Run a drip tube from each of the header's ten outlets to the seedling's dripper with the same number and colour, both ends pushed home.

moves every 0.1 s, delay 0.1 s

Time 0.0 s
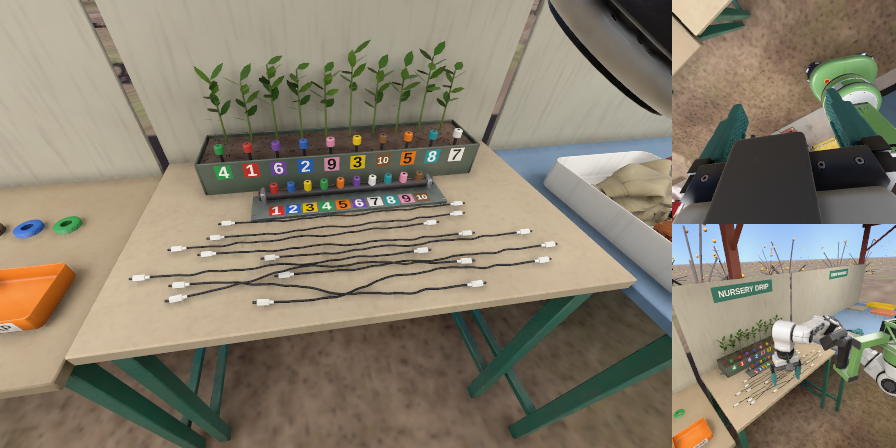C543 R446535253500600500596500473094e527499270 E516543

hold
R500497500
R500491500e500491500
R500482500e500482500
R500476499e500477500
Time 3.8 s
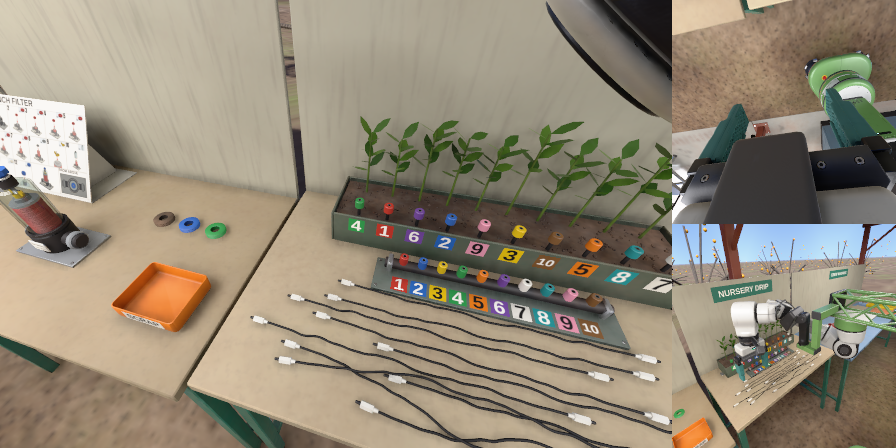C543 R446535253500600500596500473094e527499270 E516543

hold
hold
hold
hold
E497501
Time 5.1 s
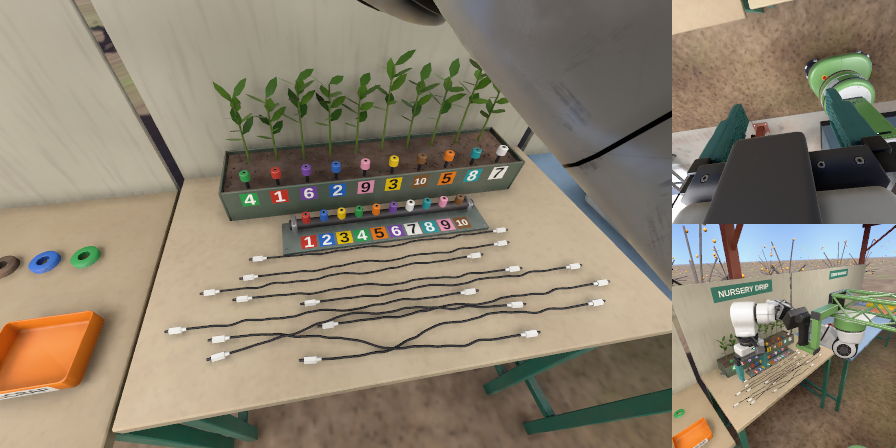C550 R439532227500600500598500520094e503496279 E489550

hold
hold
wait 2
R503503506499502501460
R506508513497505502460
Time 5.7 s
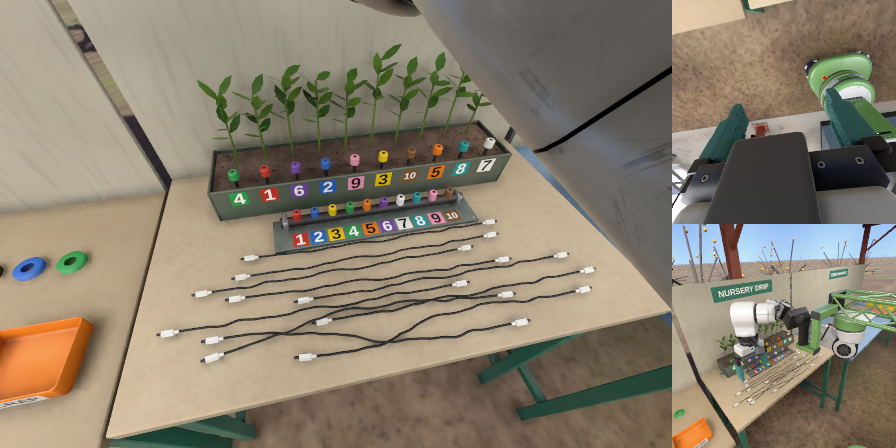C550 R439533227500600500598501520094e504497280 E488550

R510515524495509504460
R513521532493512505500
R516524538491515506500
R517525540490516506460
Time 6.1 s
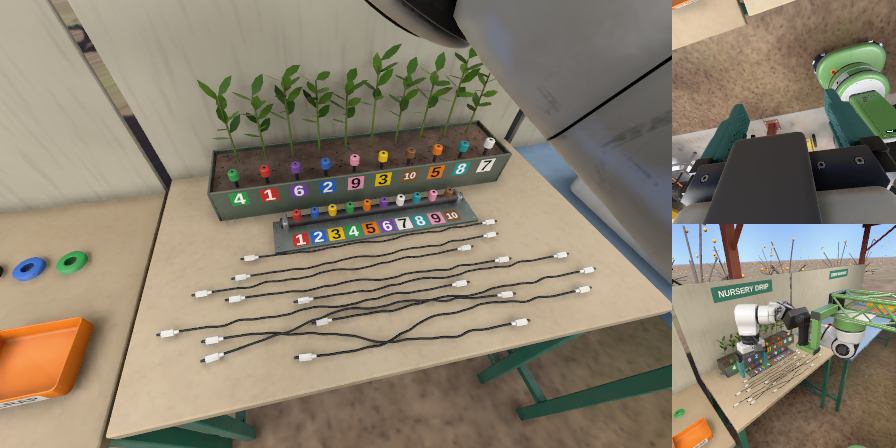C550 R444541239492599490600508503078e518506291 E488550

R518525541491516506460
R518525542491516506460
R517525542491516507460
R516526542491516507500
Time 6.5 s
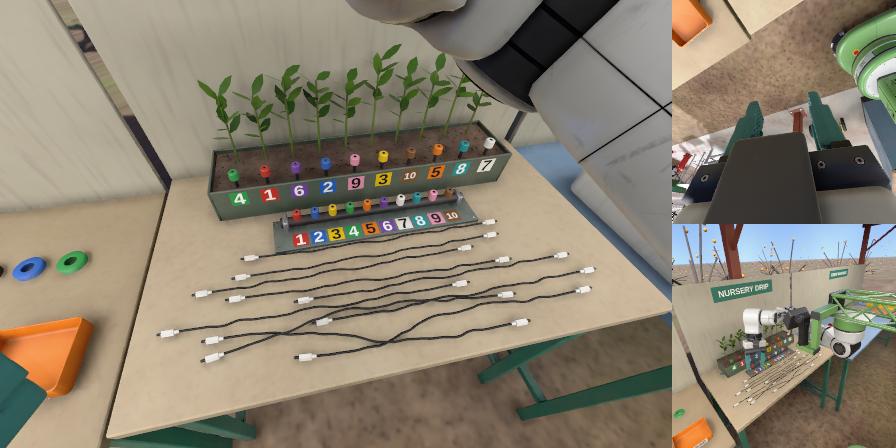C550 R450550255481596481597516481046e539521300 E488550

R516526542491516506500e551536506
R517525542491516506500
R517524542491516507500
R517524542491516507500
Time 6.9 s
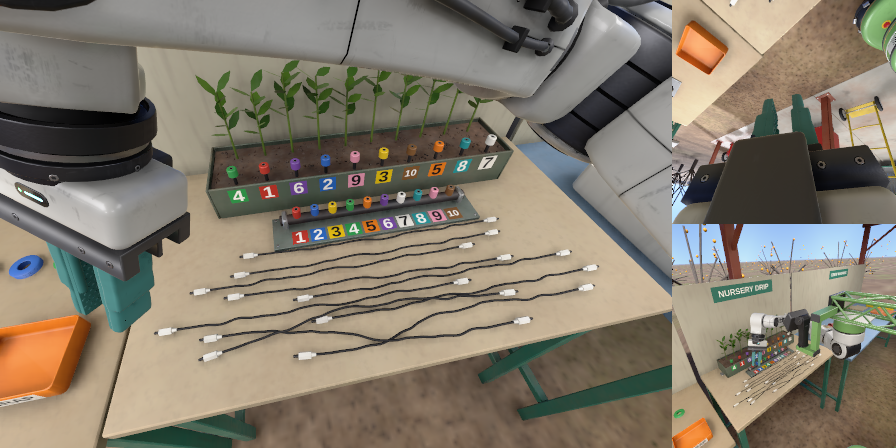C550 R458559275465590474586521454020e559534302 E488550

R517526543491516506500
R516525543491516506500e537535488
R516525543491516507500e532531486
R517525543491516507500
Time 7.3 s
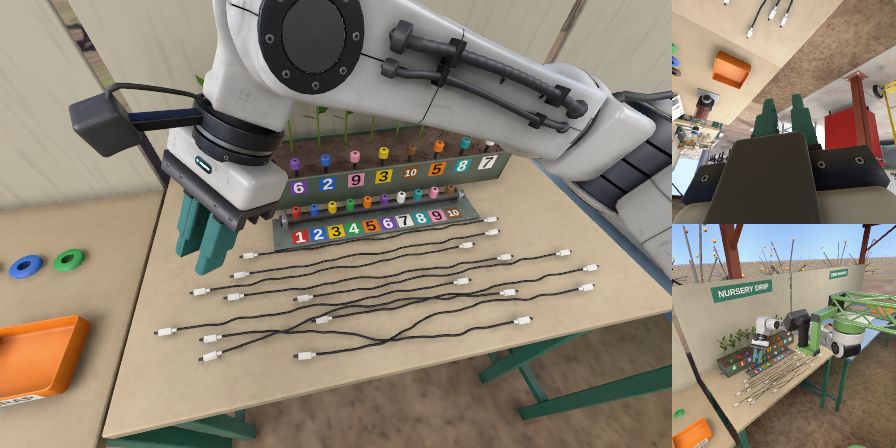C550 R464571291452583472573521435020e575551297 E488550

R517527542491516506500
R516525541491516506500
R515527538492515506500
R514528535492514506500
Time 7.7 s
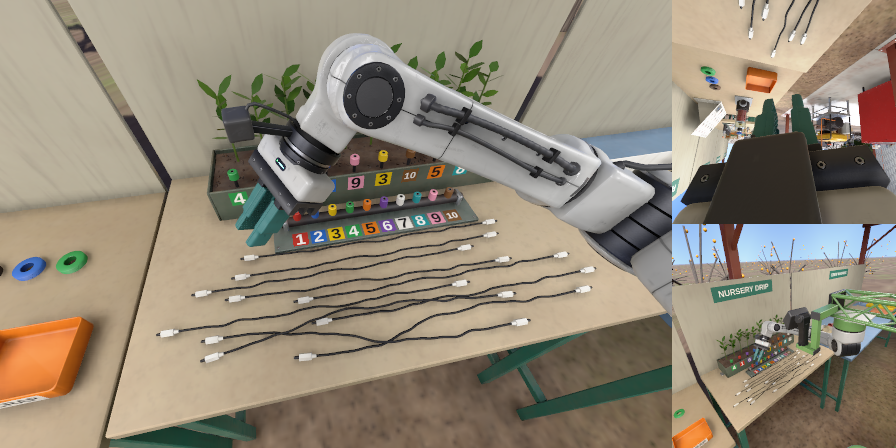C550 R472584310437573475552516416020e584565290 E488550

R513529532492514505500
R513529531492514505500e508522485
R513530531493514505500e507520486
R513530531493513505500e504520487
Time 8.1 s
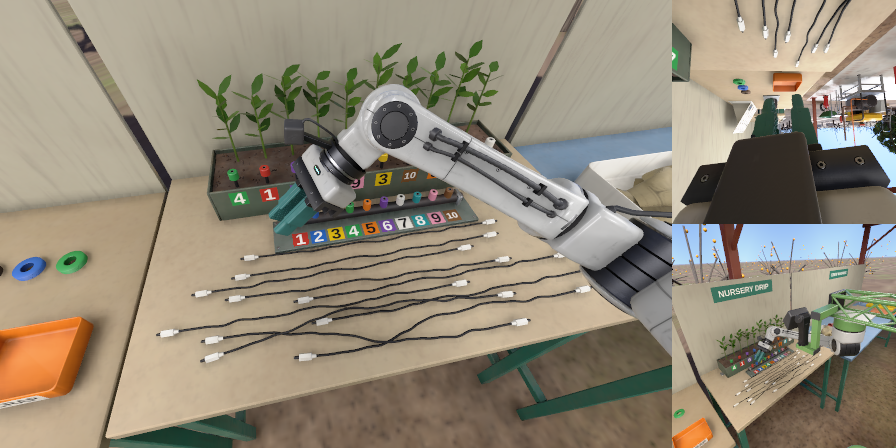C550 R476595322428566479536509407020e587575284 E488550

R512528530493513505500e501520488
R511525528493512505500e499517489
R509520521495509504500e499512492
R506513514497506502500
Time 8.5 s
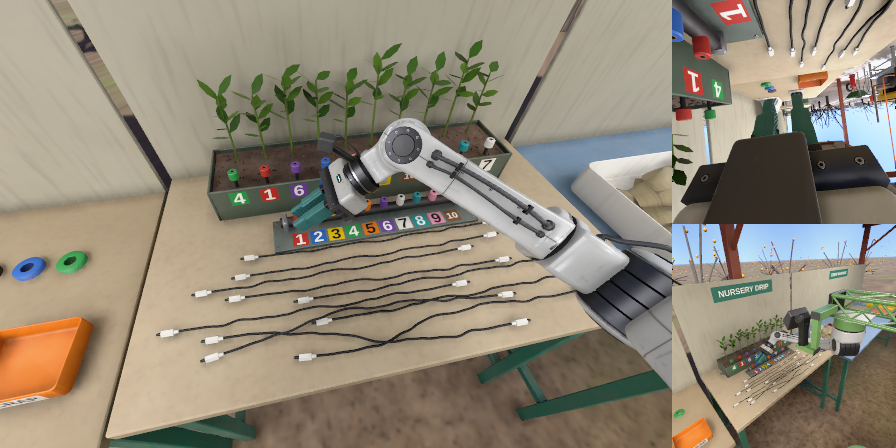C550 R481607334420559486518501402020e587582280 E488550

R503506506499503501500
hold
hold
R500499500
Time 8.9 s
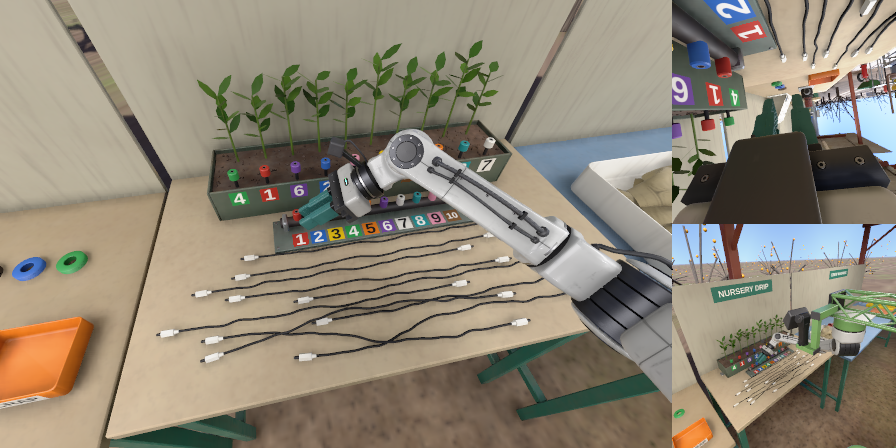C550 R482609337419557488514500401020e587583279 E488550

hold
R495503499
R485509497
R474517495
R466523494
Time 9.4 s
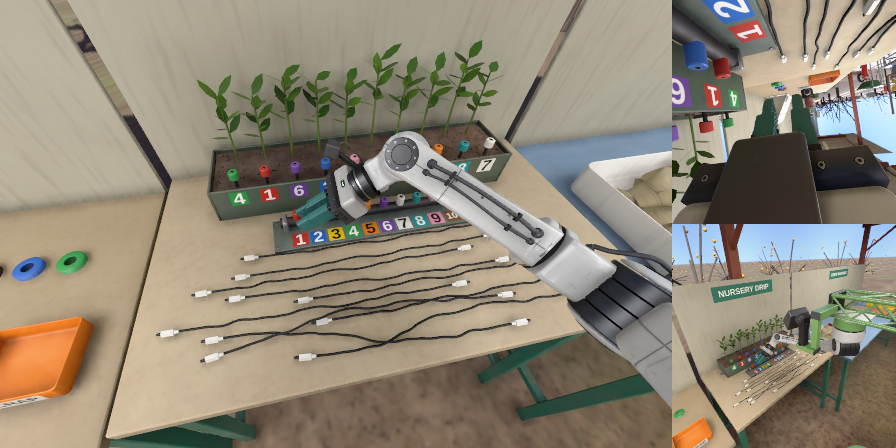C550 R478611336419557488514500401020e583584280 E488550

R462526494e474507504
R461526494
R462525494
R462525494
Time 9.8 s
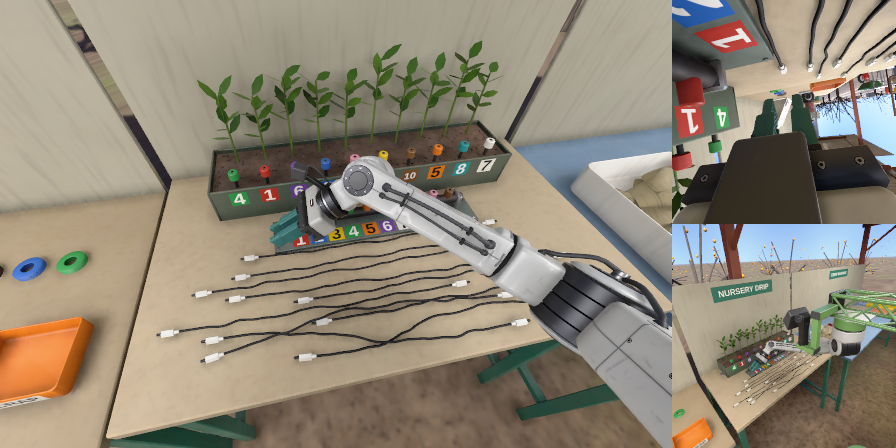C550 R463623334419557488515500401020e571588281 E488550

R469523495500501499500
R479520497
R488516499
R493512499e494501500
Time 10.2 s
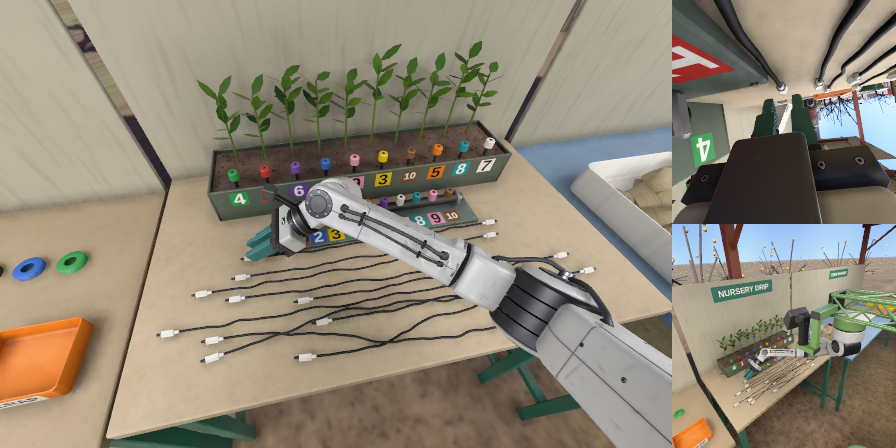C550 R451632332419558488514500401020e562590282 E488550

R497507499
R500503500
hold
hold
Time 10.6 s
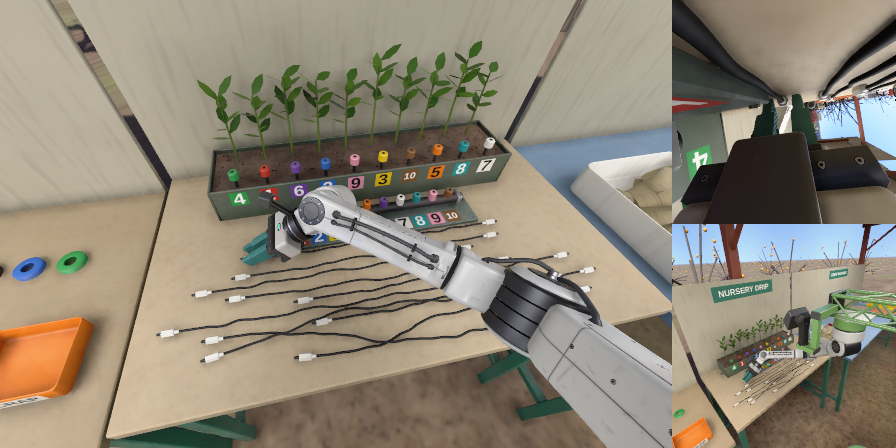C550 R450634332419558489514500401020e561590282 E488550

R500501500500500500480
hold
hold
hold
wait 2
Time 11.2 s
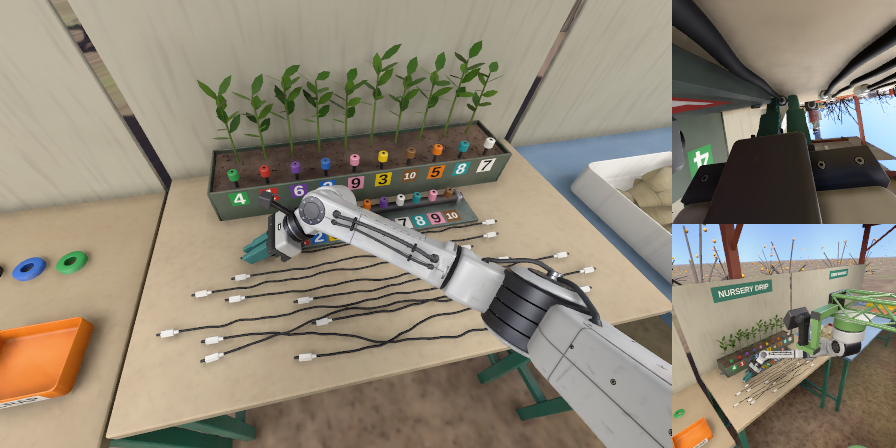C550 R450634332419557489514500401011e561590282 E488550

R500498498
R500494498
R501487499502498499500
R503480499505496497500
R504476498507493495500
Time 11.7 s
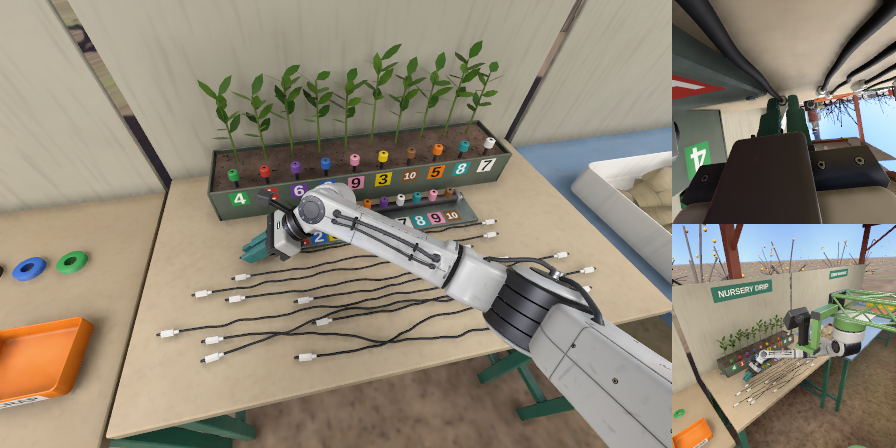C550 R450630331420560488516503401011e563588283 E488550

R506476497510491493500
R507477496512489491500e507477514
R507477495512489491500e506474515
R507477496512489491500
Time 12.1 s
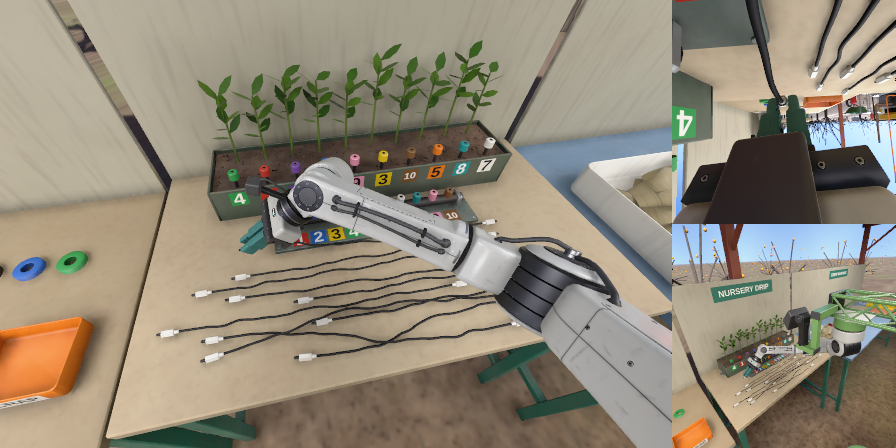C550 R453621330429569488529514405011e565579288 E488550

R508477496513488491500
R508477497513488491500
R507476497512488491500
R507477497512489491500
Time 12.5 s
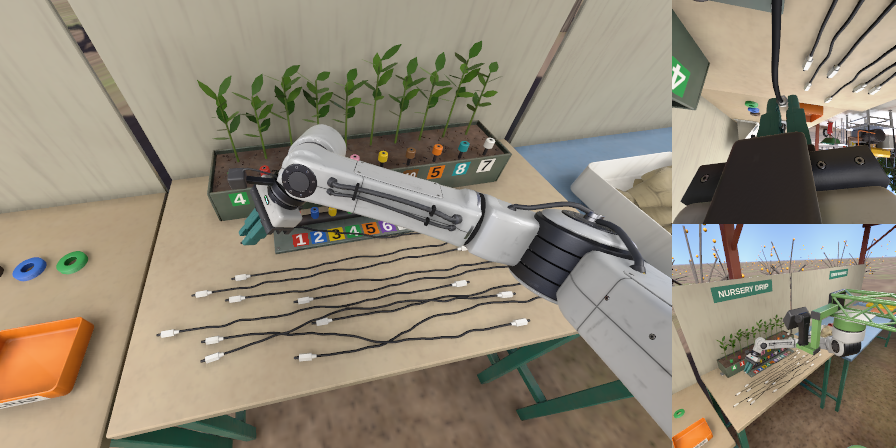C550 R456610329441581491549527417011e566569293 E488550

R509478497513489491500
R512480497513488490500e504473509
R515483498513488490500e506473508
R518486499512489491500e509477505
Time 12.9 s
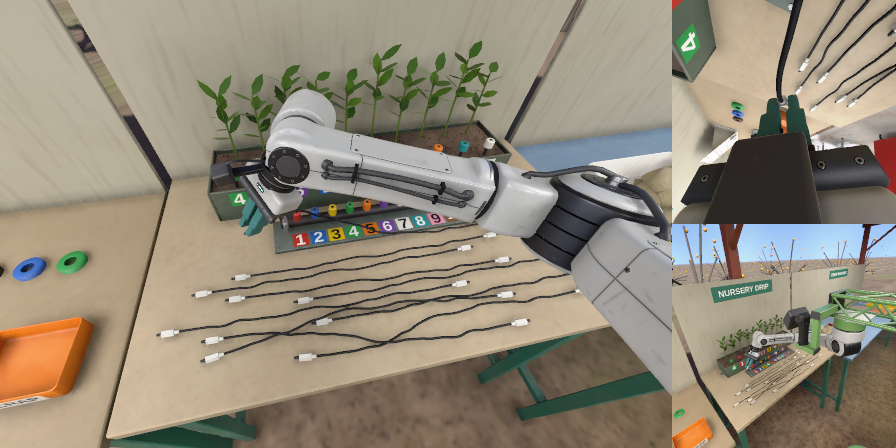C550 R461602328454589499566533433011e568558297 E488550

R521488500512489491500
R523489501512489491500
R524490501513488491500
R523490501513488491500
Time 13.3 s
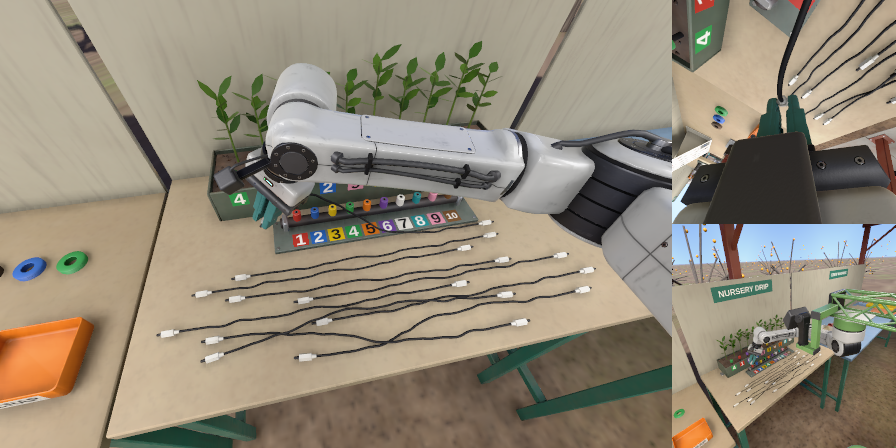C550 R469598328464593507578535448011e573551298 E488550

R522490502513489490500
R519495504512489490500e508482501
R514502507512489491500e505485501
R508510511512489491500
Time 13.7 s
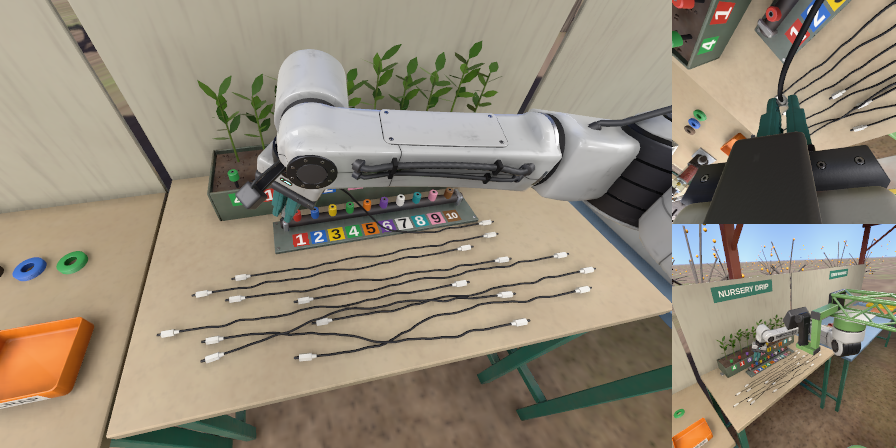C550 R478595329474595520590531469011e576544298 E488550

R502517515513489491500
R499521518513488491500
R498522518513488491500
R498522518513489491500
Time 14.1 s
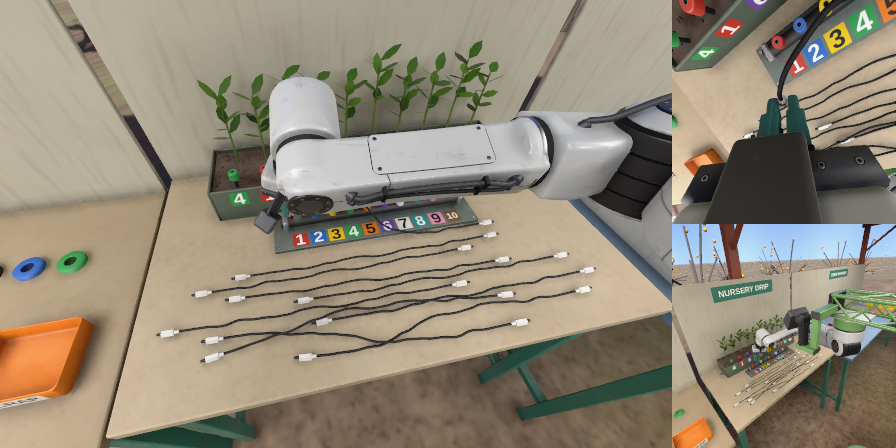C550 R479603336482593533597522490011e572545299 E488550

R498523518513489491500e488503502
R498522519513489491500
R498519519512489492500
R497515520510491493500
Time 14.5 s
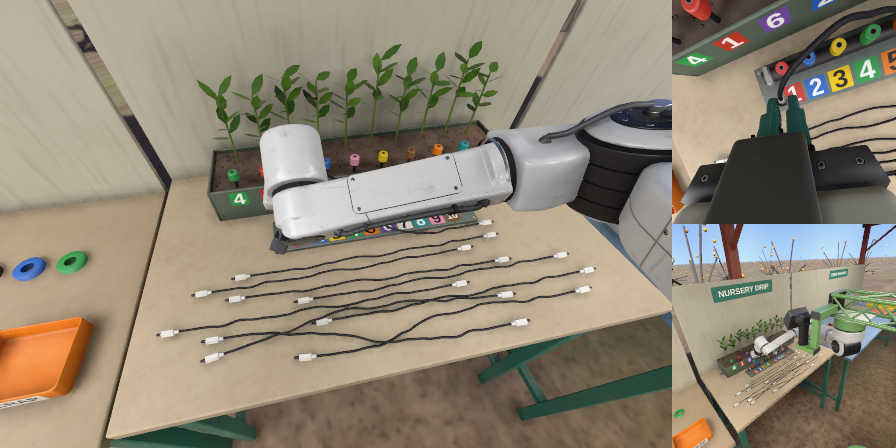C550 R478612344488587547599509509011e567547300 E488550

R497510521508493495500
R497505519506495496500e492500501
R498502514504497498500e494498501
R498500508502499499500e495498501
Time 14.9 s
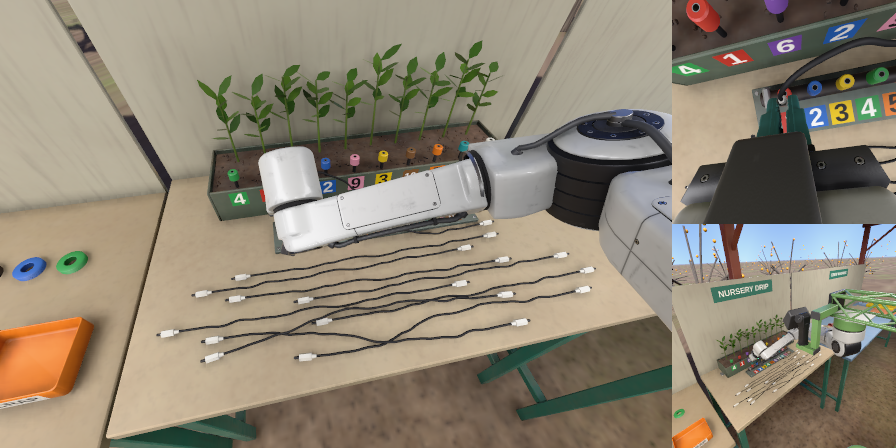C550 R476616352489582556598500519011e563547300 E488550

R500500503
hold
hold
hold
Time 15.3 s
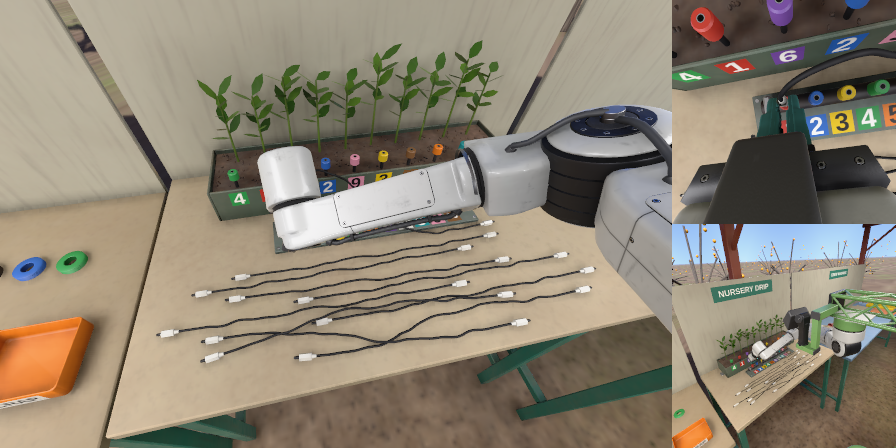C550 R476616353489582556598500519011e563547300 E488550

hold
hold
hold
R500503500502499500500
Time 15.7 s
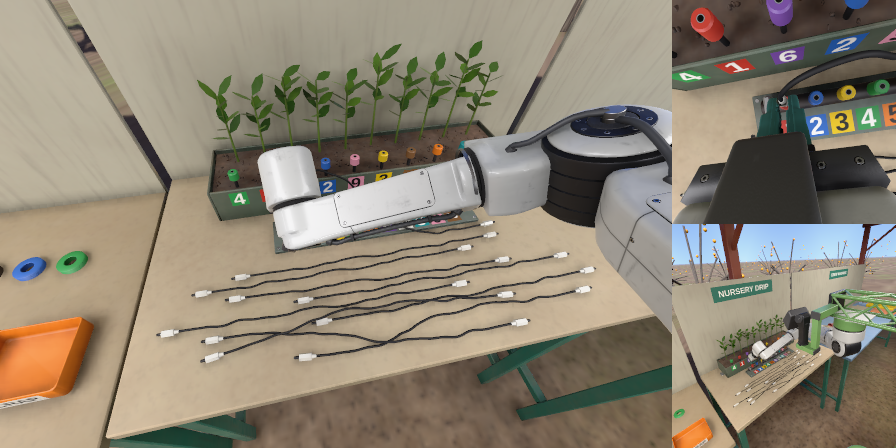C550 R476616353489582556598500519011e563547300 E488550

R500506499
R500508499
R500507500
R500508500
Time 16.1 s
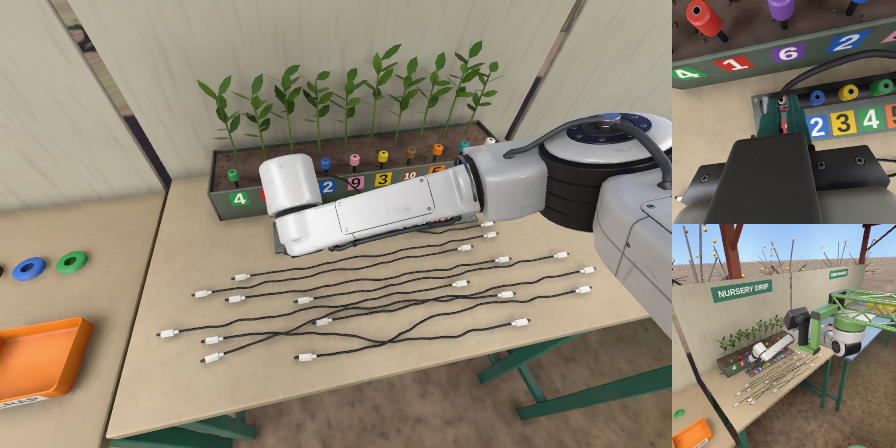C550 R476619353489581557598499520011e563549300 E488550

R500510499499500500500
R500515499497500500500
R500519499e497506499
R500521499496500499500
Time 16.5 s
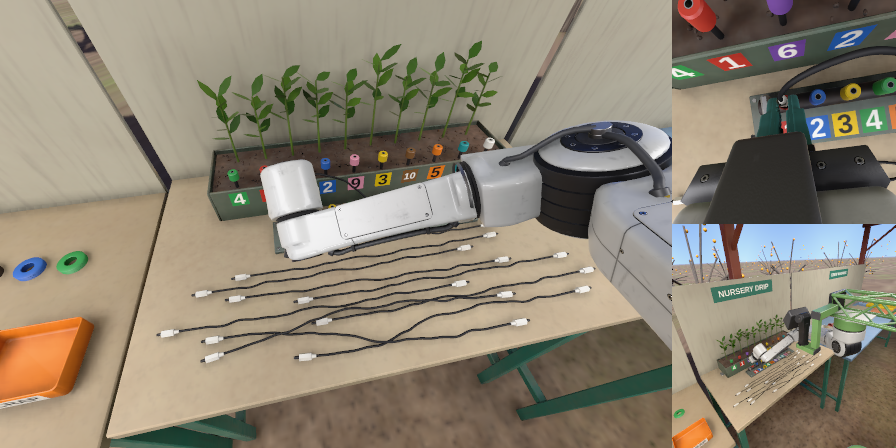C550 R476621353488581558598500520011e563551300 E488550

R501522499
R501523499495500499500
hold
hold
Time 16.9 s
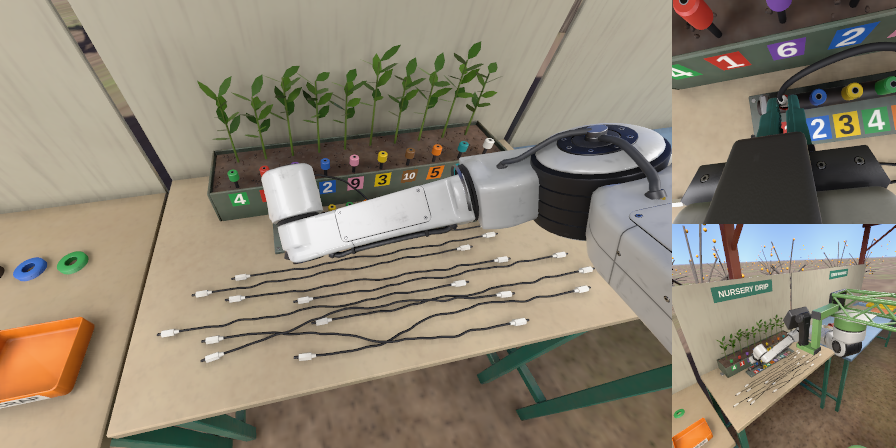C550 R476621354488581558598500520011e563551300 E488550

R501521499
R500509499497499499500
R500498499499499499500
R500495499500500500500
R500495499500500500500
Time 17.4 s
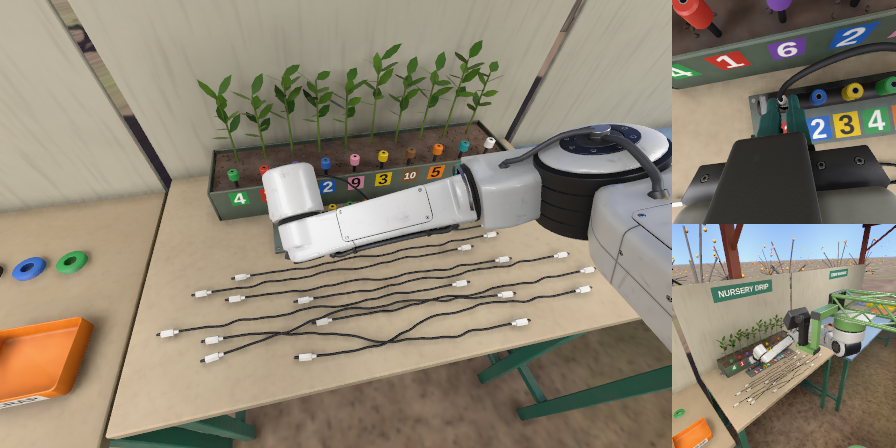C550 R476621353488581558598500520011e563551299 E488550

hold
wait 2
R500495499501500500510
R500495499501500500508
hold
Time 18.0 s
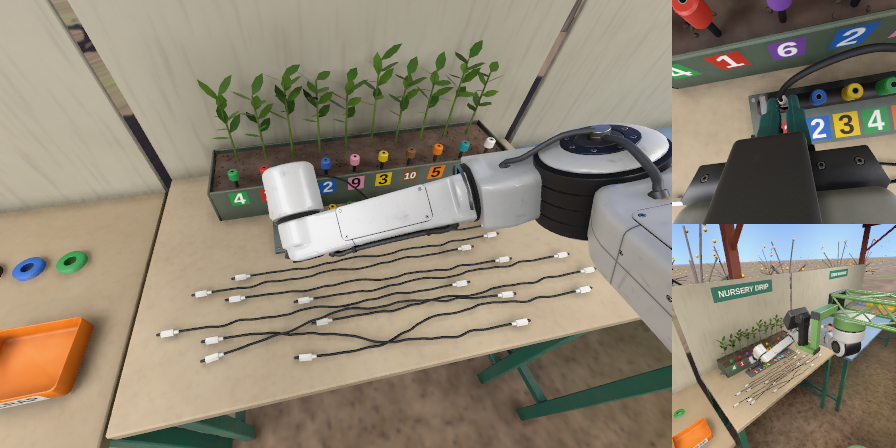C550 R476621353488581558598500520011e563551299 E488550

R500495499
hold
hold
R501498498e500495501
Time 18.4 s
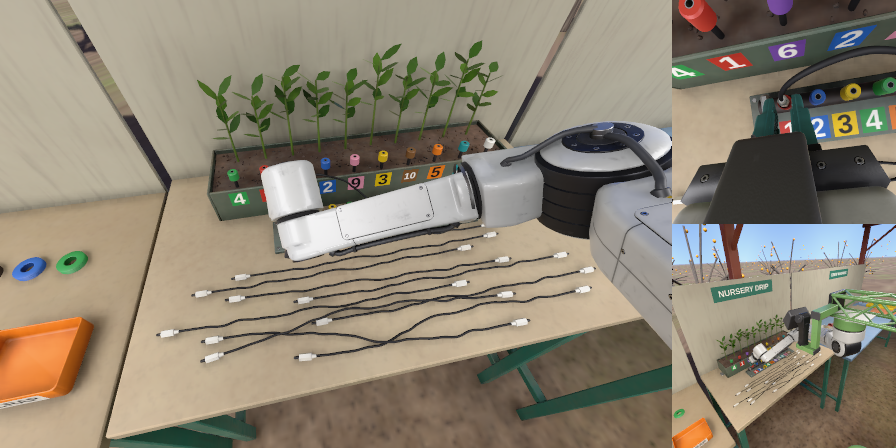C550 R476620353488581558598500520019e563551300 E488550

R501494495
R502486490499499499500
R504477483498497497500
R506468476496495494500e507470503
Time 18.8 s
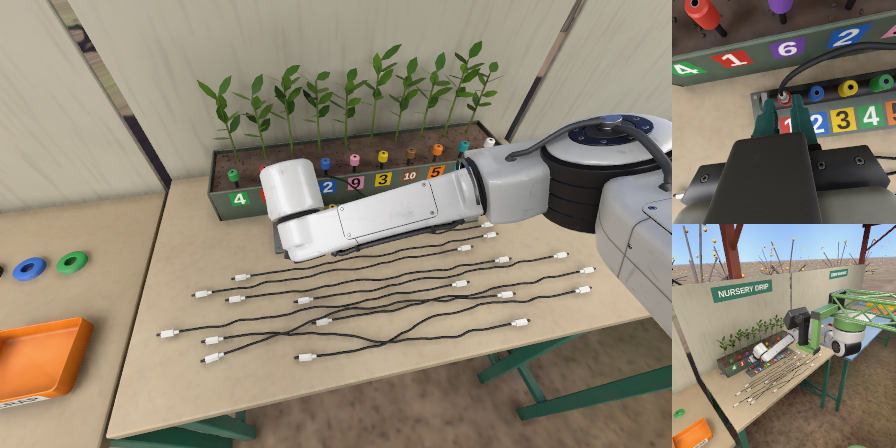C550 R477616350489581557598499521019e565546300 E488550

R507462471495493491500e505463503
R510461471494492489500e505460502
R514464474493491488500
R521472481492490488500
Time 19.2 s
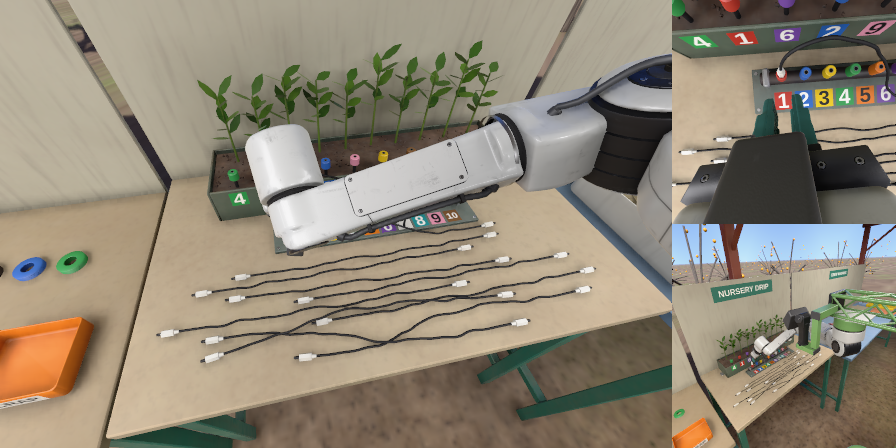C550 R481598337495587549593487533019e568530301 E488550

R529481490491489487500e515468495
R535489497491489486500e517472494
R537492500491489486500e515477494
R539494502491489487500e517481493
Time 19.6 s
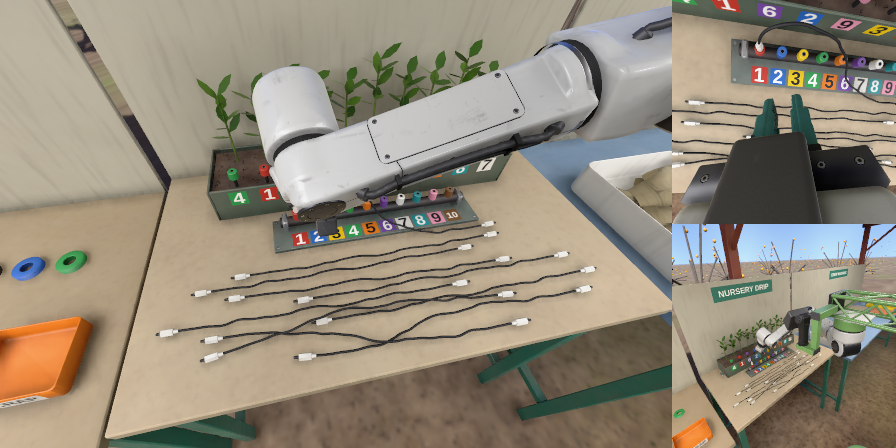C550 R493593335503592540584476548019e575519298 E488550

R540495503492489487500e515483493
R539497504492489486500e511486494
R538499504492490486500e509489495
R537503505491490487500e507492496
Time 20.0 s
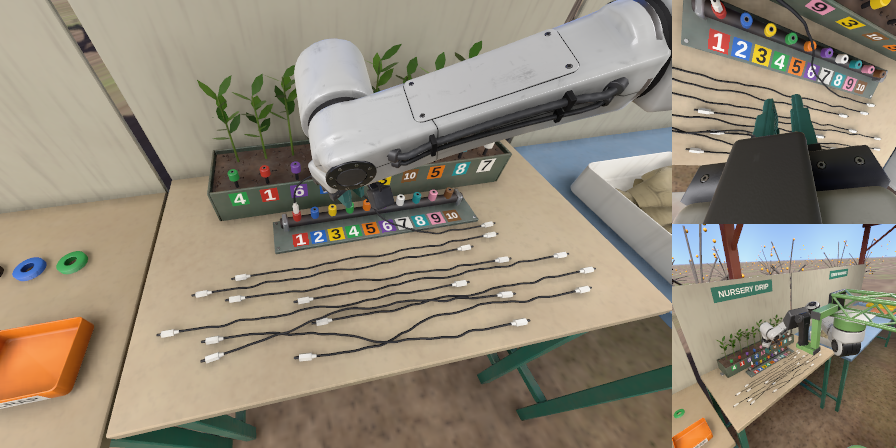C550 R511592336518594529568467566019e580513296 E488550

R537506507491489487500e505495497
R536508508492489486500e503497498
R536509508492489486500e502499499
R536508508492489486500e502499499
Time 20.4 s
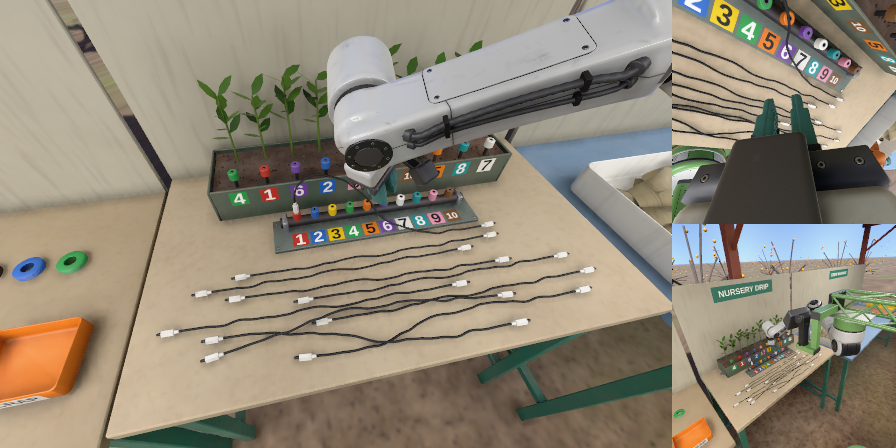C550 R527595340532592521549465579019e582512295 E488550

R537508508492489487500e501500500
R536508509492489487500e501500500
R536508509492489487500
R535509508492489486500
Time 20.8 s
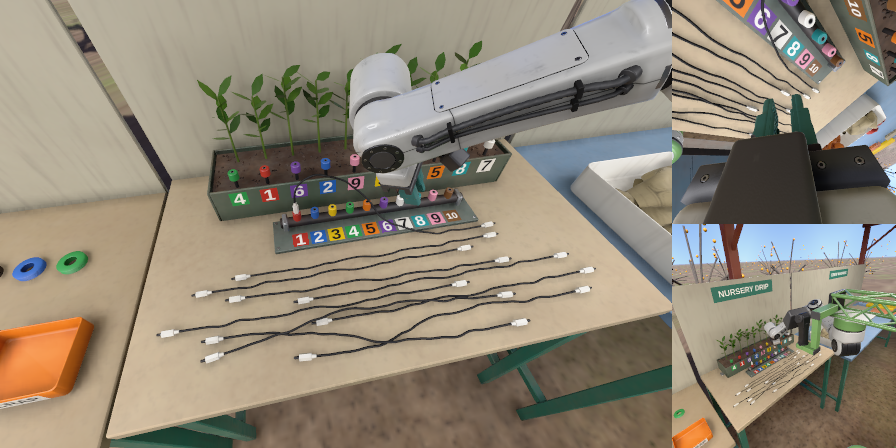C550 R540599343544588517532467589019e583512295 E488550

R535510508492489486500
R533513508492489486500
R530517508492489487500e494509504
R527521507492489487500e492512505
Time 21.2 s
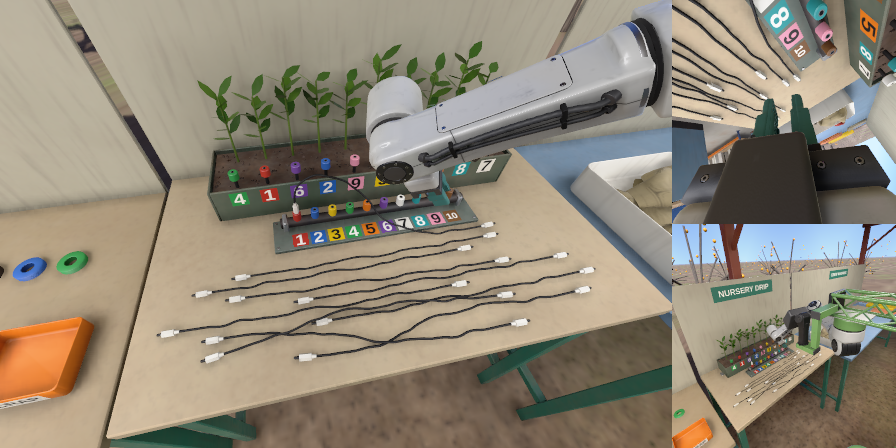C550 R554604347559580515511474596019e582516296 E488550

R526523507492489487500e494519505
R525525507492488487500e500529504
R524526507492488487500e501531503
R524525506493489487500e504534501
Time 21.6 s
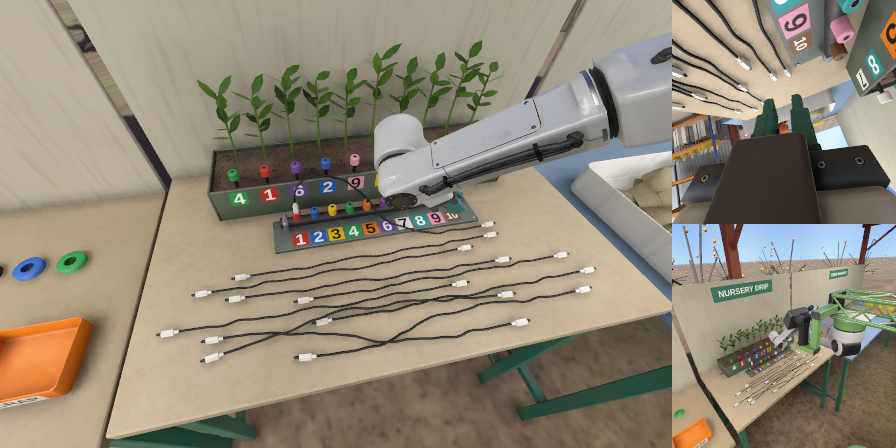C550 R566615350571568517488488599019e581526297 E488550

R523523506493490487500e500531501
R519519505494492489500
R512513504496493493500e499514500
R507507502498496496500e503510498
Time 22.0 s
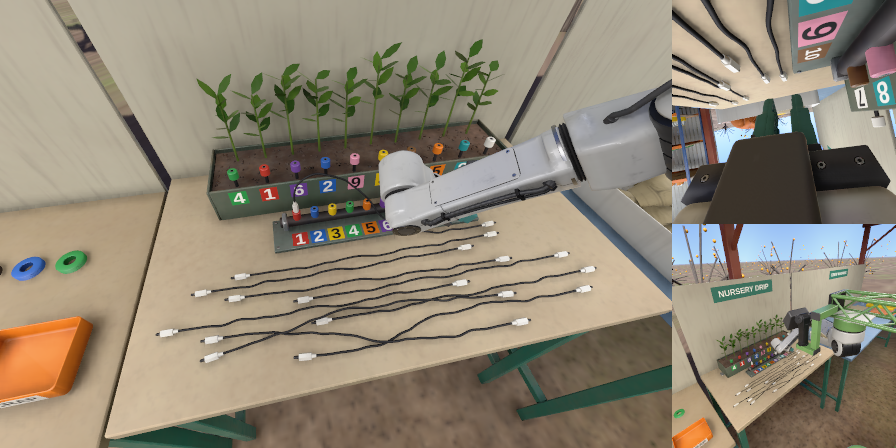C550 R574622352579558521475499597019e581535298 E488550

R504503500
hold
hold
hold
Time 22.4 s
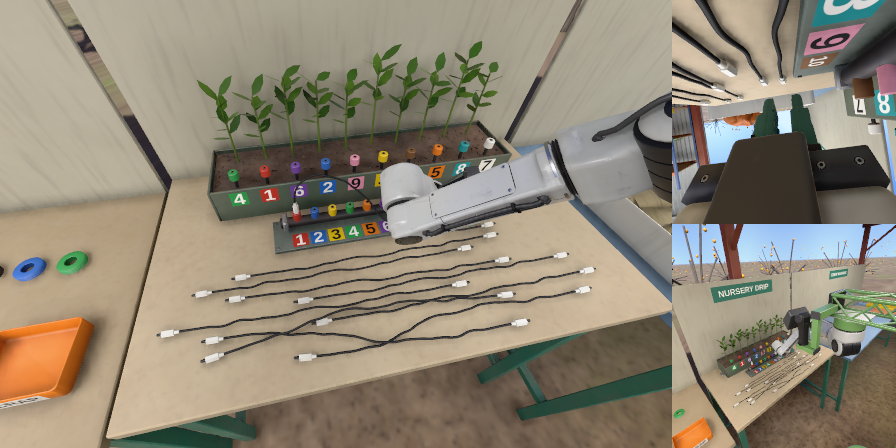C550 R575624352579557522474500597019e581537297 E488550

hold
R507502502500500500497
R514506504e511508495
R522509505e518516492
R527511506e522520489
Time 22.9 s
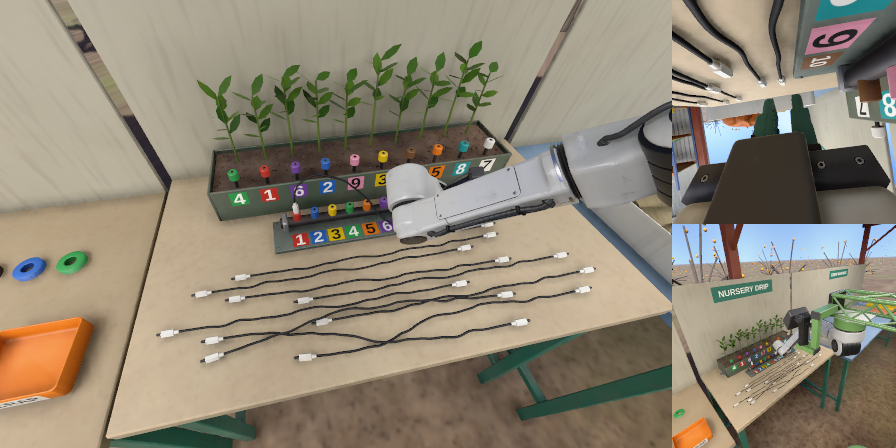C550 R580626354579557521474500597018e585541296 E488550

R529511507e519520490
R526511507e517520489
R518509505e513517491
R511506502e509512493
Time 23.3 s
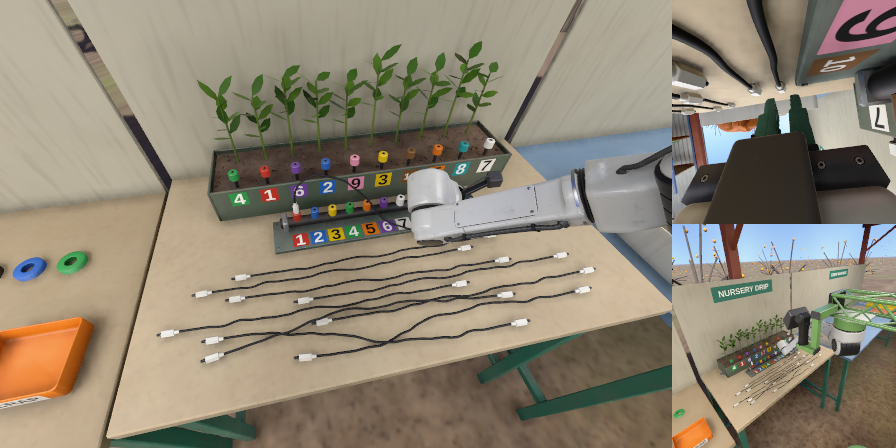C550 R591631357579557521474500597016e592549292 E488550

R505504499
R503502497
R501504496
R501505498
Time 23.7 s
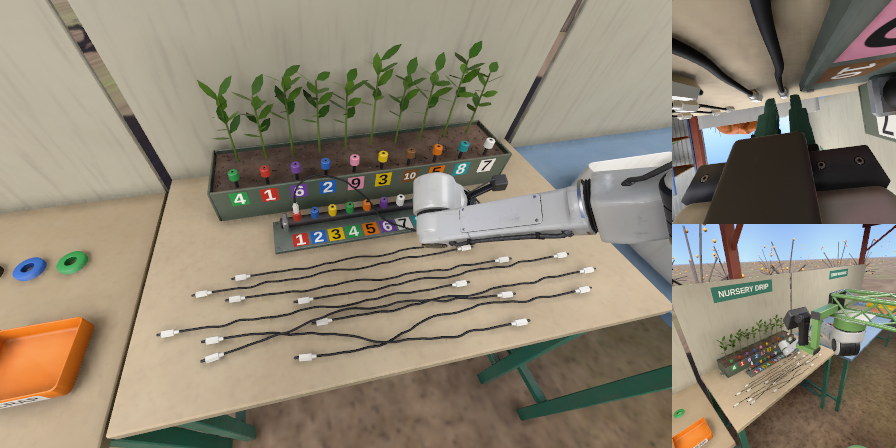C550 R592632356579557522474500597016e593551290 E488550

R500506500
R500507501
hold
hold
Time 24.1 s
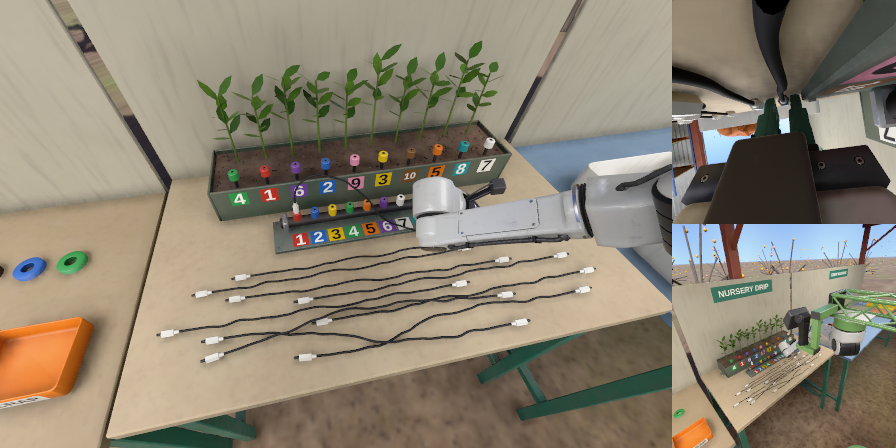C550 R592634356579557522474500597016e593552291 E488550

R500500500
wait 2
R500500500500500501484
hold
R500500500500500500500
hold
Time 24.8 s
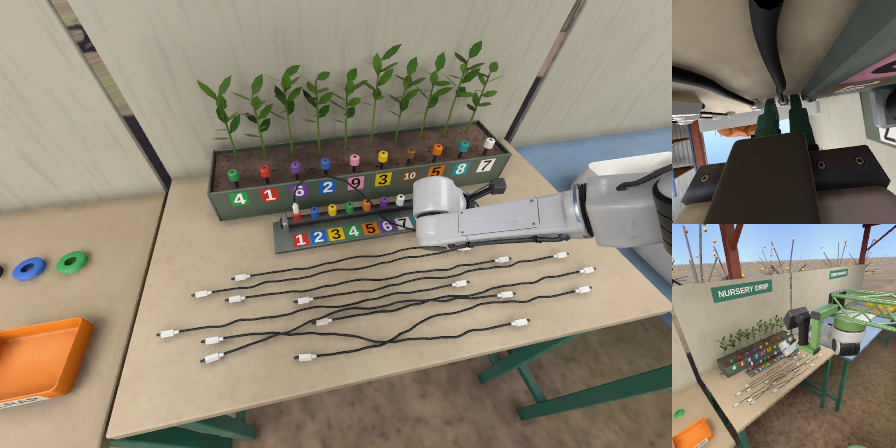C550 R592634356579558521474500597016e593552290 E488550

hold
hold
R499497500
R499492500
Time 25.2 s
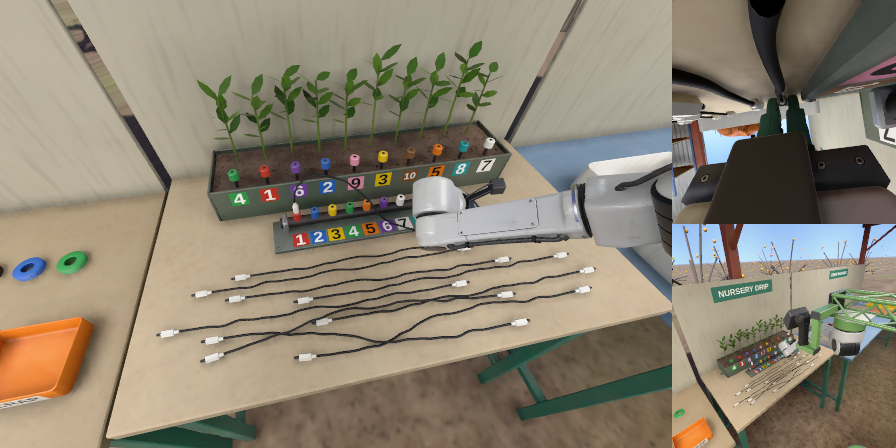C550 R592634356579557521474500597011e593552291 E488550

R494483498501502502500
R487474496503504505500
R478468494505507509500
R470464492507510512500
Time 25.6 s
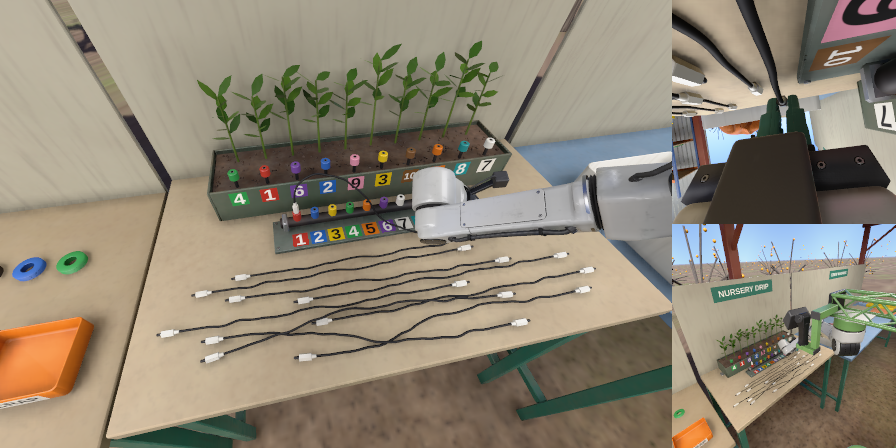C550 R588626355577560520477496597011e596547290 E488550

R465462491508512513500e505482500
R462462490509512513500e501481502
R462462490508513514500e496470505
R462461491508513514500e494459505
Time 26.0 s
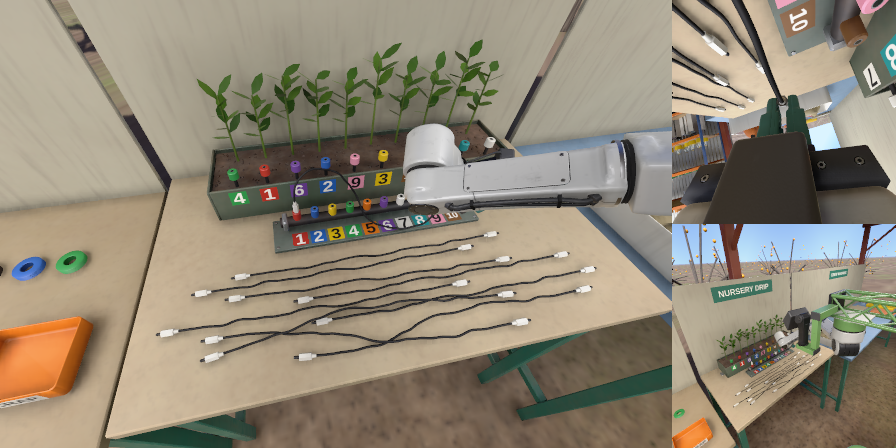C550 R574611351567572517496481598011e597537291 E488550

R461463491508512514500e492456504
R459467491508512514500e490462503
R456472493508512514500e490477503
R451481495509512514500e488493505
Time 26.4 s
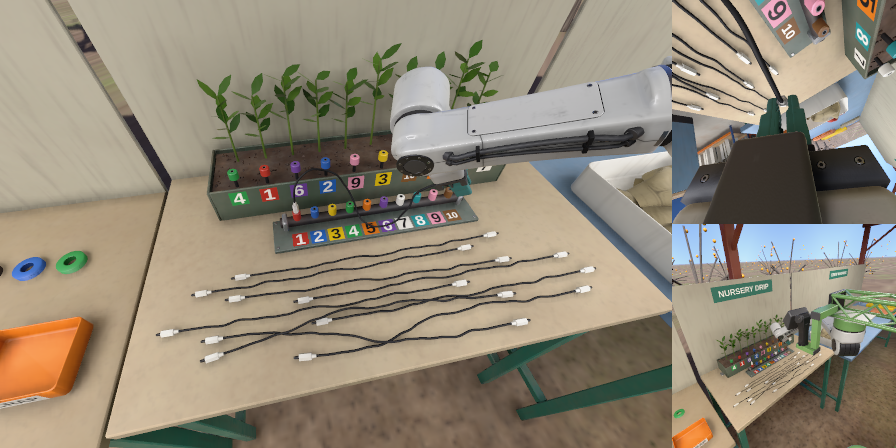C550 R557596348554583515518471594011e593523292 E488550

R447487497509512514500e486504507
R445491499508512514500e481506509
R445494499508512515500e479505509
R444494499509512514500
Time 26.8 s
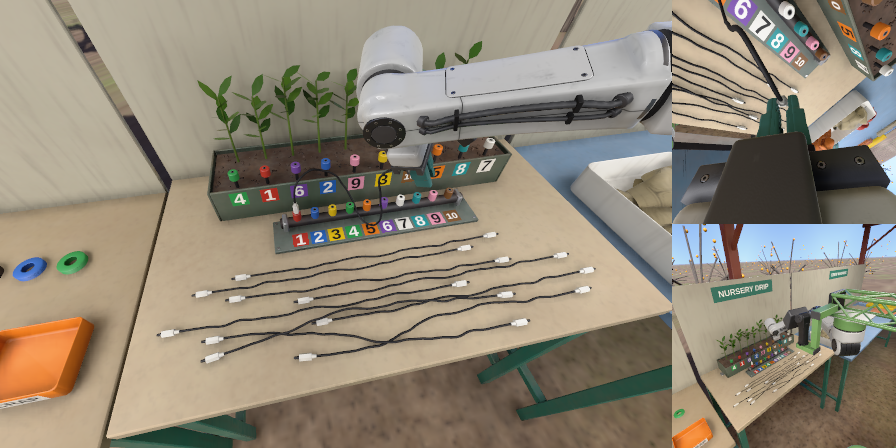C550 R532591346537591518543466584011e585524296 E488550

R444493499509512514500
R444493499509512514500
R445493499509512514500e477508507
R444492500509511514500e473506507
